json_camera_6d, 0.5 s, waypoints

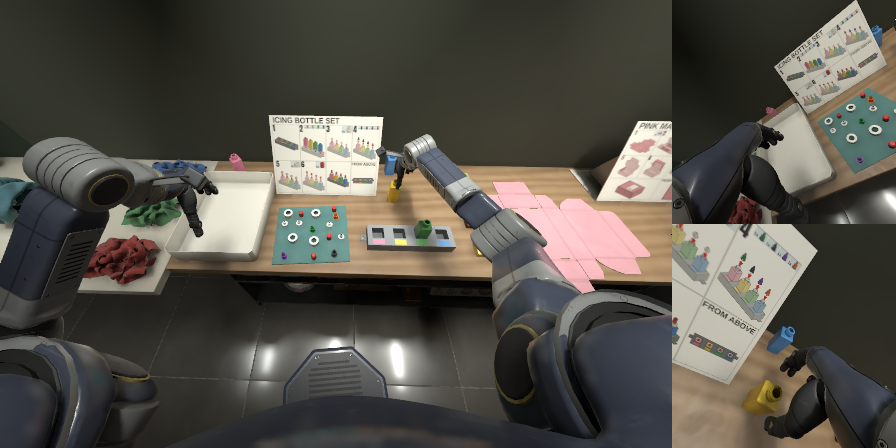R 233 -172 840, 0 57 82, 18 -81 56, 68, tips 15 6 124, 24 88 125, 6 88 125, -10 40 66, -21 39 59. L -291 -32 501, 0 57 82, 7 82 -57, 96, tips 15 12 123, 21 -106 124, 4 -106 125, -13 -107 122, -28 -104 102. Base. Camera 711, 0 -57 -82
{"right": {"position": [0.233, -0.172, 0.840], "rotation": [-0.983, -0.149, 0.105, 0.182, -0.805, 0.564], "gripper": 0.068, "thumb": [0.015, 0.006, 0.124], "index": [0.024, 0.088, 0.125], "middle": [0.006, 0.088, 0.125], "ring": [-0.010, 0.040, 0.066], "little": [-0.021, 0.039, 0.059]}, "left": {"position": [-0.291, -0.032, 0.501], "rotation": [0.997, -0.061, 0.042, 0.074, 0.816, -0.573], "gripper": 0.096, "thumb": [0.015, 0.012, 0.123], "index": [0.021, -0.106, 0.124], "middle": [0.004, -0.106, 0.125], "ring": [-0.013, -0.107, 0.122], "little": [-0.028, -0.104, 0.102]}, "base": [0.000, 0.000, 0.000]}

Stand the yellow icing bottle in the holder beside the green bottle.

{"right": {"position": [0.233, -0.157, 0.861], "rotation": [-0.983, -0.147, 0.106, 0.182, -0.806, 0.563], "gripper": 0.047, "thumb": [0.015, 0.018, 0.124], "index": [0.024, 0.076, 0.125], "middle": [0.006, 0.076, 0.125], "ring": [-0.010, 0.040, 0.066], "little": [-0.021, 0.038, 0.059]}, "left": {"position": [-0.292, -0.032, 0.501], "rotation": [0.997, -0.060, 0.042, 0.074, 0.816, -0.573], "gripper": 0.096, "thumb": [0.015, 0.012, 0.123], "index": [0.021, -0.106, 0.124], "middle": [0.004, -0.106, 0.125], "ring": [-0.013, -0.107, 0.122], "little": [-0.028, -0.104, 0.102]}, "base": [0.000, 0.000, 0.000]}
